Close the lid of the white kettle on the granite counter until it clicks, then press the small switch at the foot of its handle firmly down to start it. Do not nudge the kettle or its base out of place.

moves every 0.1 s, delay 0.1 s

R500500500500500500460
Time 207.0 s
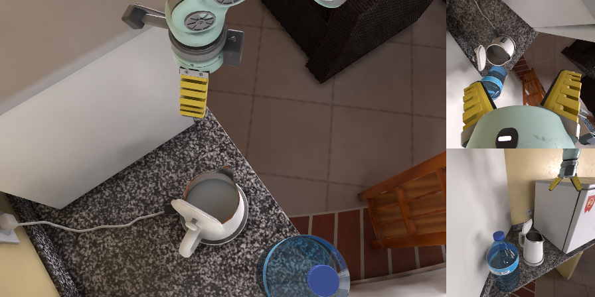C574 R495630320501600501518499598087e534582328

R500500497500499501460
R501500491499497502460
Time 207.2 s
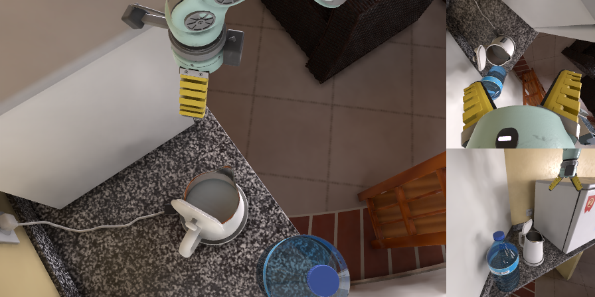C574 R495630320501600501518499598087e534582328

R502499480497494503500e503506498
R503499469496491505460e503510496
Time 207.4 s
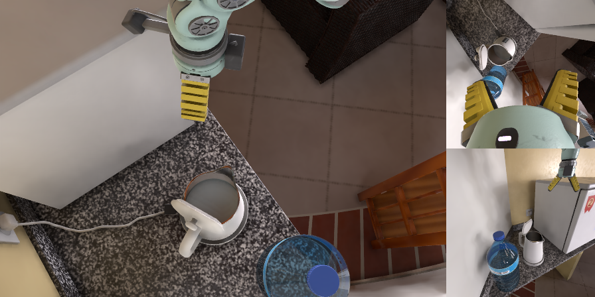C574 R496630317499600500515500599080e534582328

R503499460496488507460e503509494
R503498454495487508460e502508493
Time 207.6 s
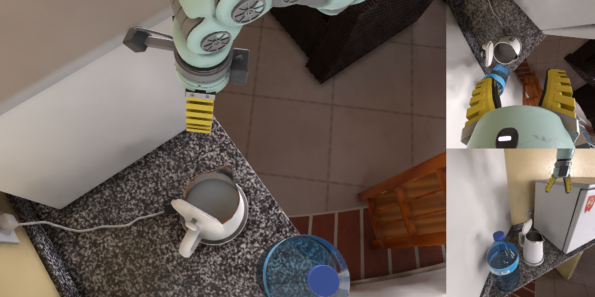C574 R496629312496600497510503599070e535584327

R503498452494487509460e501504492
R503497452493486509460e500501492
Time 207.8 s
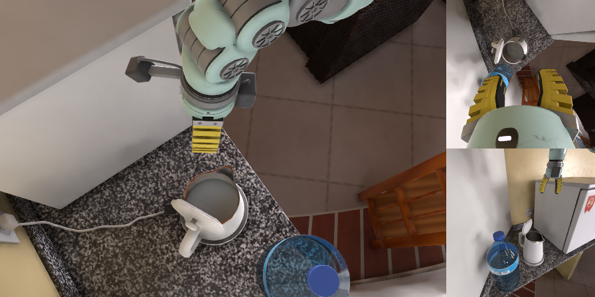C574 R497629300489599493498507600049e535586325

R503497451493485509460
R503497452493486509464
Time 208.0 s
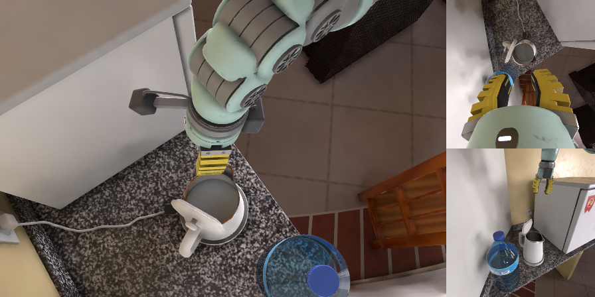C574 R497629292485598489489510599036e535586323

R503498452493486508500e491504488
R503497452493486508500
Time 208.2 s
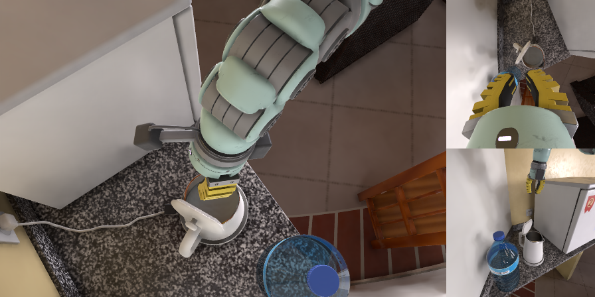C574 R499629279480596482476513596014e534586321

R502496453493486509500
R503497456494486508500
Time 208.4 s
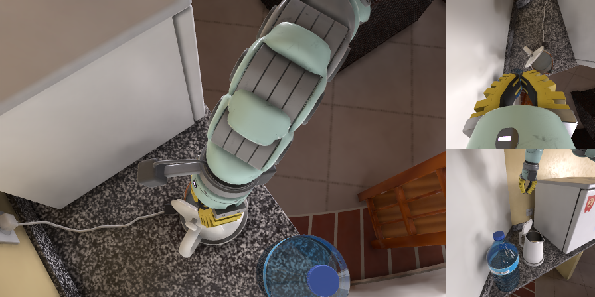C574 R499628269476594476466515593000e530587318

R502497465494489506500
R501498477495493504500
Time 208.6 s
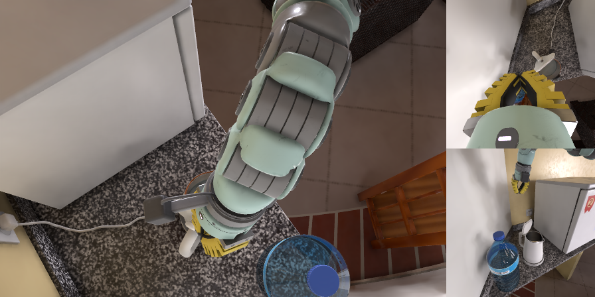C574 R500628260474592471456516588000e527586315

R501499488497496502500
hold
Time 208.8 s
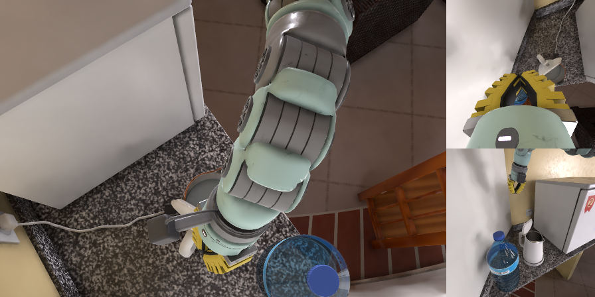C574 R500628257473590467452517586000e525585313

R500499498
hold
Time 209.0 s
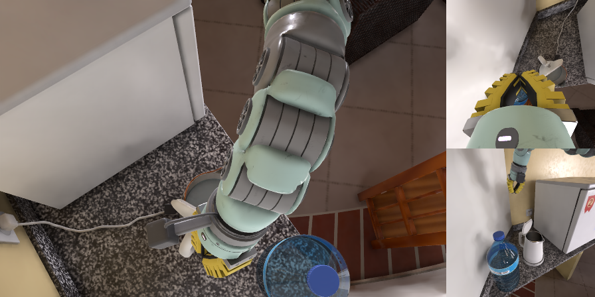C574 R500628256473590466452517586000e524585313

hold
R500501500e499501500
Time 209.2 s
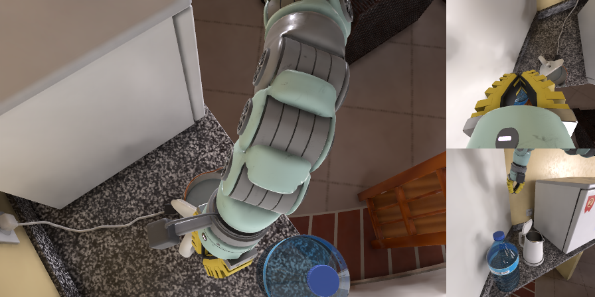C574 R500628256473590466451518586000e524585313

R500506500e499506500
R500513500e499513500
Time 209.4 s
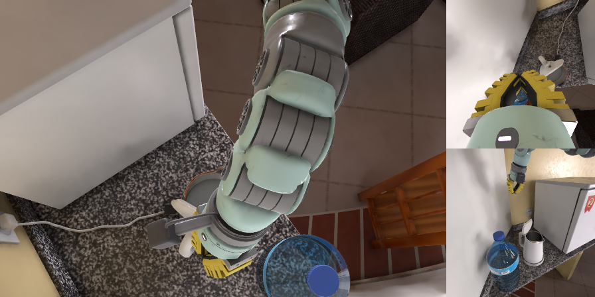C574 R500628256473590466451518586000e524585313

R499519500e499519500
R500524500e500524500
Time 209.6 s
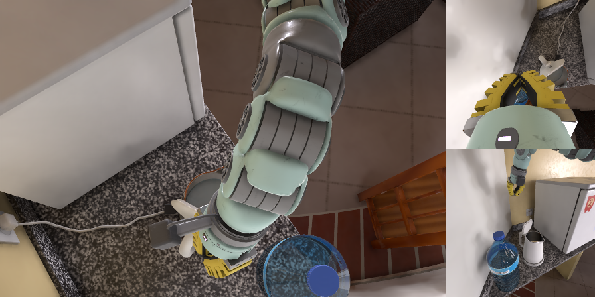C574 R500632256473590466451518586000e524588313

R500528500e500526500
R500527500e499524500
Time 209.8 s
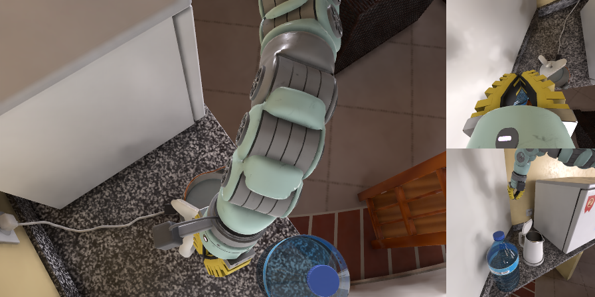C574 R500637256473590466451518586000e524593313

R500524500e500523500
R500521500e500521500
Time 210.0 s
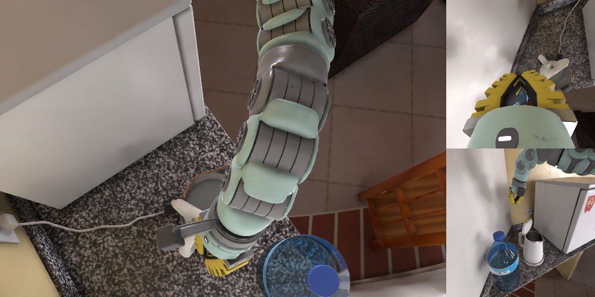C574 R500643256473590466451518586000e524598313

R500519500e500520500
R500520500e500521500
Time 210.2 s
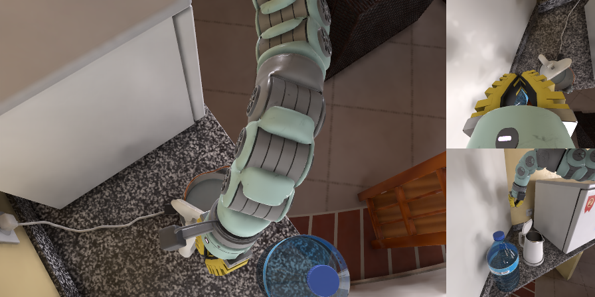C574 R500648256473590466451518586000e524603313

R500523500e500523500
R500523500e500523500
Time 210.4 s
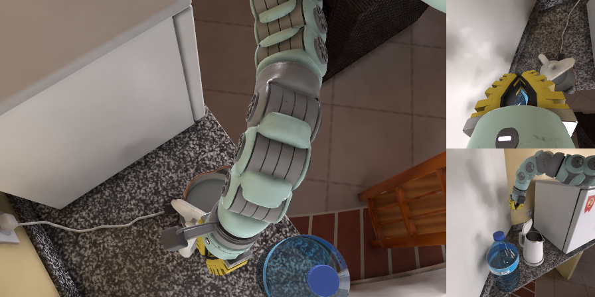C574 R500651256473590466451518586000e524607313

R500523500e500523500
R500522500e500522500
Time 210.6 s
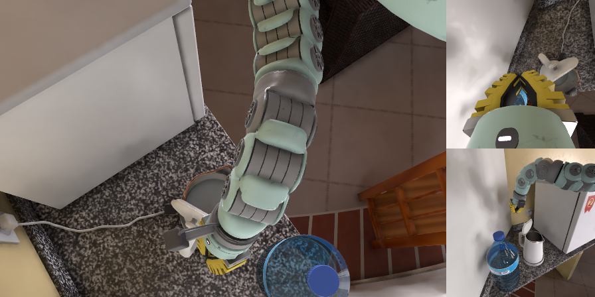C574 R500656256473590466451518586000e524612313

R500521500e500521500
R500518500e500520499
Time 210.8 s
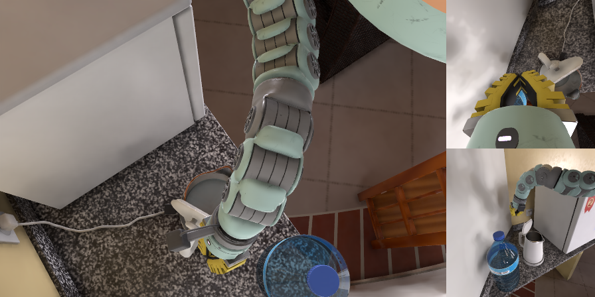C574 R500661256473590466451518586000e524617313

R500513500e501516499
Re501509499
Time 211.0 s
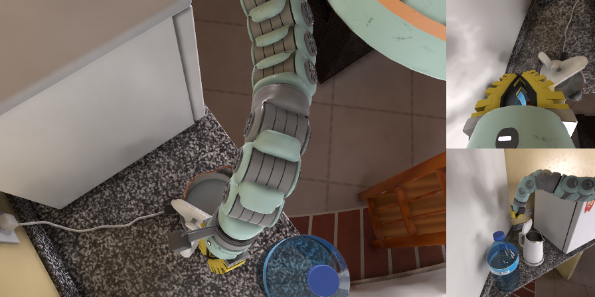C574 R500665256473590466451518586000e524622313

hold
R500501500
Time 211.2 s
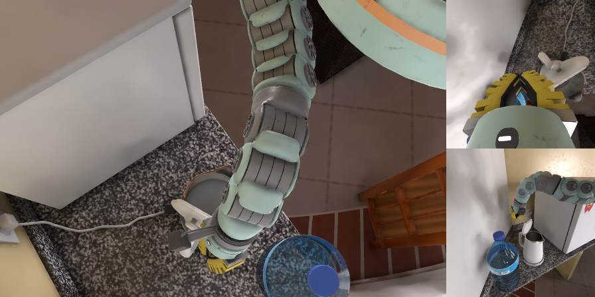C574 R500666256473590466452518586000e524624313

hold
hold
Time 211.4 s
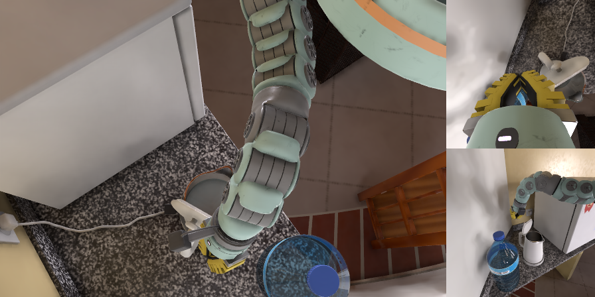C574 R500666256473590466451518586000e524624313

hold
hold
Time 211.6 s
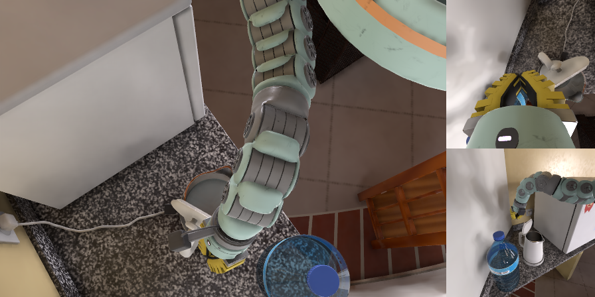C574 R500666256473590466451518586000e524624313

hold
hold
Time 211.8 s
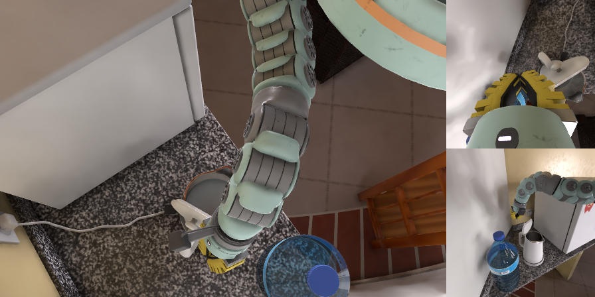C574 R500666256473590466451518586000e524624313

hold
hold
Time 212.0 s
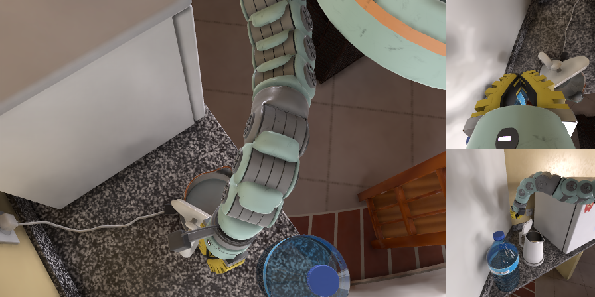C574 R500666256473590466451518586000e524624313

R495502500
R487504500
